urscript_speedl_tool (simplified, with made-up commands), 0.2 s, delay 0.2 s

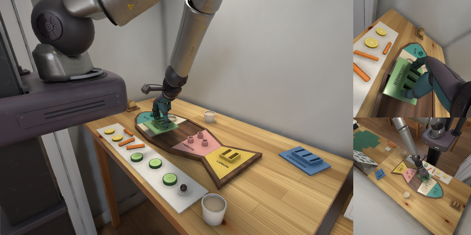R -70 337 730, 0 100 0, -48 0 88, 71, tips 15 3 125, 24 89 126, 6 89 125, -10 42 56, -22 42 51. Base. Camera 413, -1 40 91, 100 2 0

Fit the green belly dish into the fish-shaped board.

speedl(in_tool([-0.017, -0.043, 0.059, 0.01, 0.01, -0.18]), a=5)
rq_move(104)
set_thumb([0.000, 0.000, 0.000])
set_index([0.000, 0.000, 0.000])
set_middle([0.000, 0.000, 0.000])
set_ring([0.000, 0.000, 0.000])
set_little([0.000, 0.000, 0.000])
set_base([0.000, 0.000, 0.00])
